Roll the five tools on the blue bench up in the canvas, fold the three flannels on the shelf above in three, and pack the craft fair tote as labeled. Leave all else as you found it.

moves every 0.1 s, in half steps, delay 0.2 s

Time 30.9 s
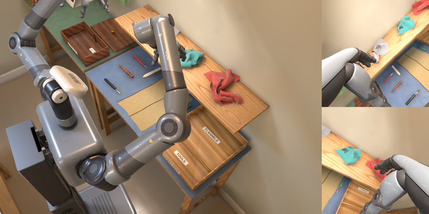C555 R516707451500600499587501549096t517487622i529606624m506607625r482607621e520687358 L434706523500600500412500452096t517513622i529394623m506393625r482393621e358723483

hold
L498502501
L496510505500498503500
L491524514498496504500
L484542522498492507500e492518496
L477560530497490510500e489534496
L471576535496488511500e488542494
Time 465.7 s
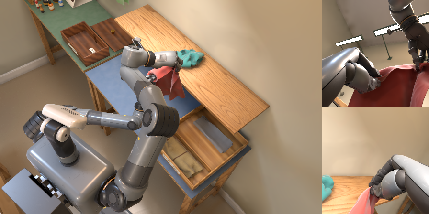C555 R528721456545584531589454494000t514538624i524549624m506551625r487547621e508675357 L504752464571455555567567469000t515461624i524451624m506450626r487452621e400794436

R509512488501486494500 L497498500511512522500
R510512487501486494500 L497498500510512523500
R508512487499486496500 L496498501508510524500e457466523
R508514487499486496500 L494500499507510522500
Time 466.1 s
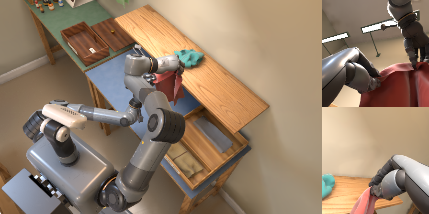C555 R530724453545582536587450504000t514538624i524548624m506551625r487547621e514674351 L504752464583465543550581470000t514461623i524451624m506450626r487452621e388788441

R506512488499488496500 L496500498507508520500
R506510491499490496500 L497498500506506518500
R504508492499492498500 L497498500504504515500
R504506495499494498500 L498500501501504512500
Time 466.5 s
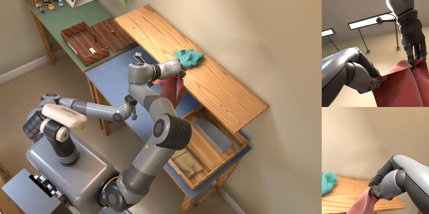C555 R531726451544581539585448512000t513539624i524548624m506551625r487547621e517674347 L503753463589475537537588471000t514460623i524451625m506450626r487452621e382783444

R502504496
L500498500
R500500500
hold
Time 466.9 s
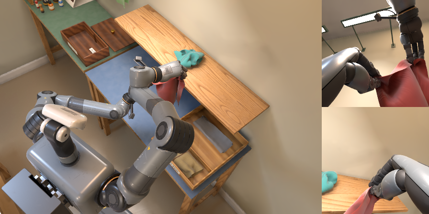C555 R532727450544580540584447515000t513539624i524548624m506551625r487547621e518674345 L503753463592481535530591471000t514460623i524451625m506450626r487452621e378780446

hold
hold
hold
hold
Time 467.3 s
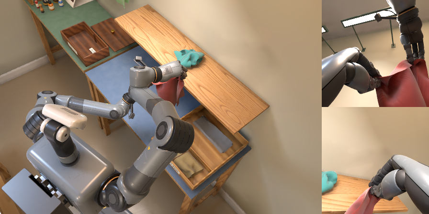C555 R532727450544581540584447515000t513539624i524548624m506551625r487547621e518674345 L503752463592481535530591471000t514460623i524451625m506450626r487452621e378780446

hold
hold
hold
hold
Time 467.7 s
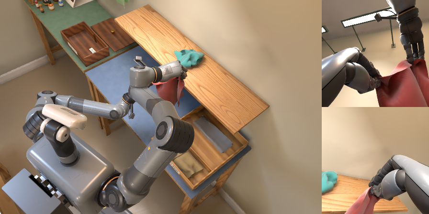C555 R532727450544581540584447515000t513539624i524548624m506551625r487547621e518674345 L503752463592481535530591471000t514460623i524451625m506450626r487452621e378780446

hold
hold
hold
hold
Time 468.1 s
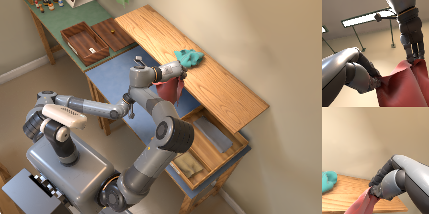C555 R532727450544581540584447515000t513539624i524548624m506551625r487547621e518674345 L503752463592481535530591471000t514460623i524451625m506450626r487452621e378780446

hold
hold
hold
hold
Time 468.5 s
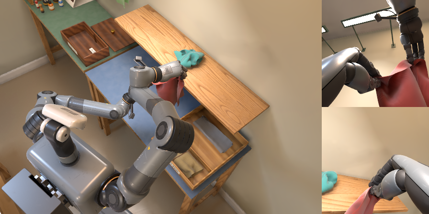C555 R532727450544581540584447515000t513539624i524548624m506551625r487547621e518674345 L503752463592481535530591471000t514460623i524451625m506450626r487452621e378780446

hold
hold
hold
hold
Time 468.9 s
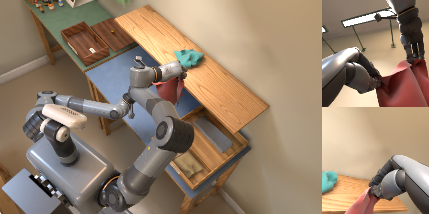C555 R532727450544581540584447515000t513539624i524548624m506551625r487547621e518674345 L503752463592481535530591471000t514460623i524451625m506450626r487452621e378780446

hold
hold
hold
hold
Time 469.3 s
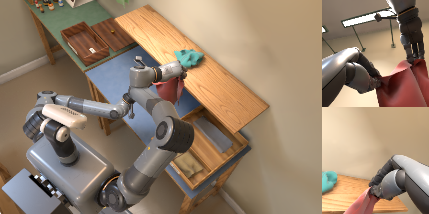C555 R532727450544581540584447515000t513539624i524548624m506551625r487547621e518674345 L503752463592481535530591471000t514460623i524451625m506450626r487452621e378780446

hold
hold
hold
hold
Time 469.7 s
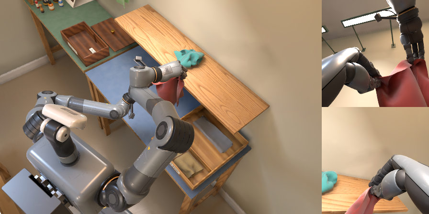C555 R532727450544581540584447515000t513539624i524548624m506551625r487547621e518674345 L503752463592481535530591471000t514460623i524451625m506450626r487452621e378780446

hold
hold
hold
hold
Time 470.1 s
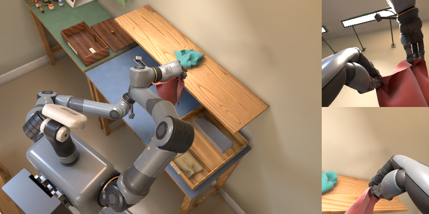C555 R532727450544581540584447515000t513539624i524548624m506551625r487547621e518674345 L503752463592481535530591471000t514460623i524451625m506450626r487452621e378780446

hold
hold
hold
hold
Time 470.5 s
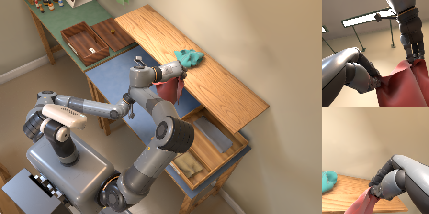C555 R532727450544581540584447515000t513539624i524548624m506551625r487547621e518674345 L503752463592481535530591471000t514460623i524451625m506450626r487452621e378780446

hold
hold
hold
hold
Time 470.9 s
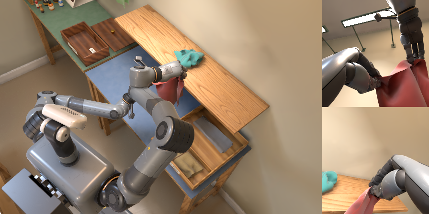C555 R532727450544581540584447515000t513539624i524548624m506551625r487547621e518674345 L503752463592481535530591471000t514460623i524451625m506450626r487452621e378780446

hold
hold
hold
hold
hold
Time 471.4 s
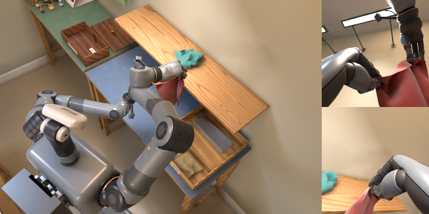C555 R532727450544581540584447515000t513539624i524548624m506551625r487547621e518674345 L503752463592481535530591471000t514460623i524451625m506450626r487452621e378780446

hold
hold
Le498520484
Le498546464
L500500497e500560450
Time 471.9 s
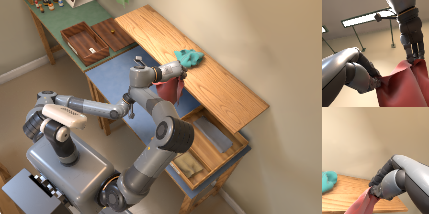C555 R532727450544581540584447515000t513539624i524548624m506551625r487547621e518674345 L503752463592481535530591471000t514460623i524451625m506450626r487452621e378780446

Le503560445
L500498500e507558440
L498498501503502500500e506540455
R500502497500498500500 L498500501504506502500e497516480
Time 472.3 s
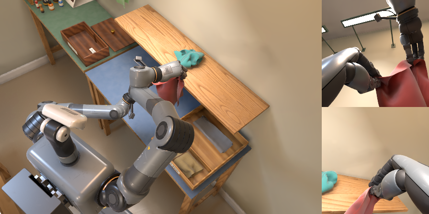C555 R532727450544581540584447515000t513539624i524548624m506551625r487547621e518674345 L503753463592481535530591471000t514460623i524451625m506450626r487452621e378791436

R502504496500496497500 L497502500505512504500
R501506494500494497500 L497500500506518505500
R501508492500492497500 L496498501509522508500
R503510490499492498500 L496500501511526512500
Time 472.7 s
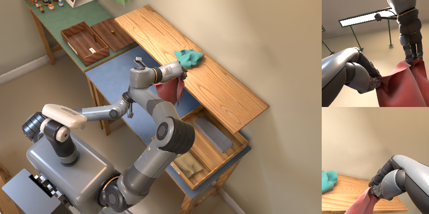C555 R532728450544580541583447516000t513539624i524548624m506551625r487547621e519674344 L503753463594482530527592472000t514460623i524451625m506449626r487452621e377795431

R503510490499490498500 L496500501511528514500
R502512489499490496500e522510486 L496498501510526517500
R502512489499490496500e528516487 L496498501509524518500
R503512490500490497500e528516484 L496498501509524521500
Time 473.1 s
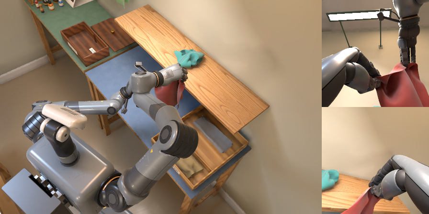C555 R532730448542580543581445522000t513539624i524548624m506551625r487547621e521675341 L502753463599488511515596475000t514460623i524451624m506449626r487452621e372786438

R503510490500490497500e522514483 L497498500508522524500
R502510489499490496500 L496496498508518527500
R500512487499490496500 L495496496506516528500
R502512489500490497500e522514483 L496496498505512529500
